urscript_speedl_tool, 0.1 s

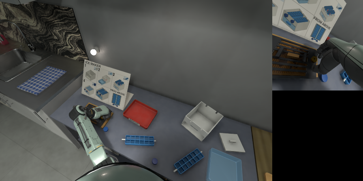R -236 831 503, 3 100 3, 72 -5 69, 40, tips 19 24 149, 30 82 150, 8 83 150, -13 49 79. Base. Head -18 47. Camera 881, 0 73 68, 100 0 0

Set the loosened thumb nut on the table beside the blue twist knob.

speedl(in_tool([0.019, -0.002, -0.001, 0.04, 0.01, 0.00]), a=5)
rq_move(180)
set_thumb([-0.002, 0.021, 0.000])
set_index([0.000, 0.000, 0.000])
set_middle([0.000, 0.000, 0.000])
set_ring([0.000, 0.000, 0.000])
set_base([0.000, 0.000, -0.01])
set_head([0.00, 0.00])
